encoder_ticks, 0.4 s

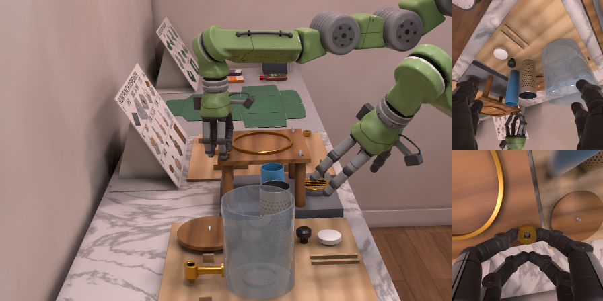R joints -10 63 17 16 41 -120 -17, 701 -82 173, -1 0 -100, 37 93 0, 21, tips 19 -19 146, 18 18 147, -18 7 147, -18 -5 147. L joints 29 -20 95 44 94 -144 -101, 513 274 242, 33 -47 -82, 82 57 0, 126, tips 18 74 146, 18 -74 147, -18 -74 147, -18 74 146. Torso joints 809. Base. Camera 904 1312 697, -15 -93 -35, -98 17 -4
1930,2764,2246,2233,2513,688,1853,21,19,-19,146,18,18,147,-18,7,147,-18,-5,147,2379,1819,3134,2553,3123,412,898,126,18,74,146,18,-74,147,-18,-74,147,-18,74,146,809,0,0,2048

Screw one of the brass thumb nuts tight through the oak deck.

1934,2735,2311,2194,2508,696,2045,4,19,14,127,18,-28,116,-18,-34,113,-18,38,111,2379,1818,3134,2554,3123,412,898,126,18,73,147,18,-74,147,-18,-74,147,-18,74,146,809,0,0,2048
